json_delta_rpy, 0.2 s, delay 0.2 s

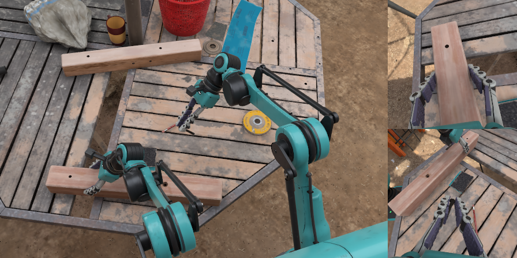R 621 -205 165, 2 63 -78, 96 -23 -16, 13. L 680 129 57, 38 43 -82, 75 -67 0, 75. Camera 77 251 1307, 38 -36 -85, -62 -79 5

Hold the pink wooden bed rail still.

{"right": {"position": {"x": -26.9, "y": 38.8, "z": 4.5}, "rotation": {"roll": 9.5, "pitch": -4.5, "yaw": 2.8}, "grip": 0.00}, "left": {"grip": 0.51}}
